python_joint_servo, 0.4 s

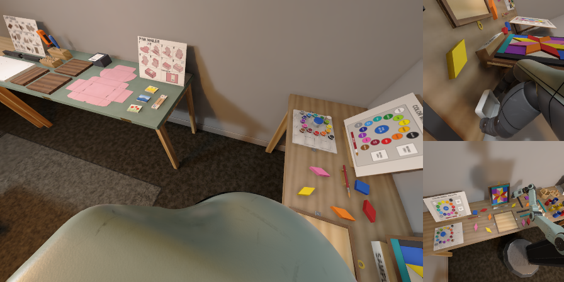R joints 96 42 61 44 -92 -115, 154 -694 64, 12 -46 -88, 96 26 -1, 32, tips 20 21 149, 19 89 149, 8 54 75, -13 51 68. Torso joints 576. Base. Camera 92 36 765, 49 29 -82, 51 -86 0
arm.servo_j([1.676, 0.732, 1.073, 0.767, -1.602, -2.008])
arm.gripper.move(0.032)
arm.move_thumb(0.020, 0.021, 0.149)
arm.move_index(0.019, 0.089, 0.149)
arm.move_middle(0.008, 0.054, 0.075)
arm.move_ring(-0.013, 0.051, 0.068)
torso.move(0.576)
base.move(0.000, 0.000, 0.000)

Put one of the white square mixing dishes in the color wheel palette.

arm.servo_j([1.687, 0.532, 1.469, 0.789, -1.748, -1.865])
arm.gripper.move(0.016)
arm.move_thumb(0.021, 0.034, 0.147)
arm.move_index(0.022, 0.076, 0.148)
arm.move_middle(0.008, 0.053, 0.076)
